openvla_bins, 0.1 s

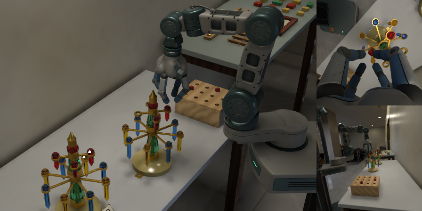R 42 -33 1673, -3 86 52, -85 -29 43, 31, tips 0 -25 157, 25 0 157, 0 25 157, -25 0 157. Base. Camera 1142, 2 -85 -53

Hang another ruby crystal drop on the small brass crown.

139 119 139 128 130 128 50 128 128 128 128 128 128 128 128 128 128 128 128 128 128 128
